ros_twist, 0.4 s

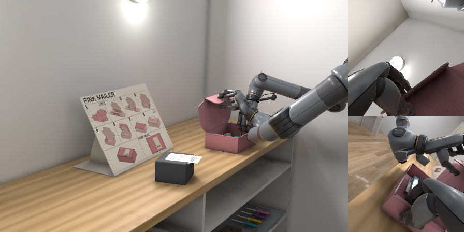R 588 -132 899, 1 8 -100, 0 100 8, 4, tips 17 35 123, 24 55 125, 6 56 124, -13 56 120. L 663 -2 1051, 99 0 -14, -14 1 -99, 24, tips 13 -17 125, 24 -58 125, 6 -58 126, -14 -43 56. Base. Camera -142 1747 1406, 50 -84 -22, -85 -52 2

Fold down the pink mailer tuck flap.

right_twist: {linear: {x: 0.000, y: 0.000, z: 0.000}, angular: {x: 0.00, y: 0.00, z: 0.00}}
right_gripper: {position: 0.000}
right_thumb: {thumb_x: 0.000, thumb_y: 0.000, thumb_z: 0.000}
right_index: {index_x: 0.000, index_y: 0.000, index_z: 0.000}
right_middle: {middle_x: 0.000, middle_y: 0.000, middle_z: 0.000}
right_ring: {ring_x: 0.000, ring_y: 0.000, ring_z: 0.000}
left_twist: {linear: {x: 0.000, y: 0.000, z: 0.000}, angular: {x: 0.00, y: 0.00, z: 0.00}}
left_gripper: {position: 0.032}
left_thumb: {thumb_x: -0.001, thumb_y: 0.008, thumb_z: -0.002}
left_index: {index_x: 0.001, index_y: -0.006, index_z: -0.001}
left_middle: {middle_x: 0.000, middle_y: -0.003, middle_z: 0.000}
left_ring: {ring_x: 0.000, ring_y: 0.000, ring_z: 0.000}
cmd_vel: {linear: {x: 0.000, y: 0.000}, angular: {z: 0.000}}
